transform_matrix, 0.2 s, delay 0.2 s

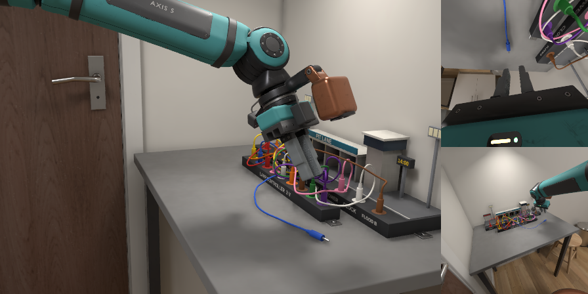R 670 -125 115, 26 -46 -85, 88 48 0, 20. Camera 292 -757 342, 31 92 -25, 95 -32 1
matrix: -0.408 0.876 0.258 0.670 0.744 0.482 -0.463 -0.125 -0.530 0.003 -0.848 0.115; gripper: 0.020

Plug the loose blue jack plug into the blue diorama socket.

matrix: -0.275 0.939 0.208 0.669 0.750 0.345 -0.564 -0.139 -0.601 0.001 -0.799 0.058
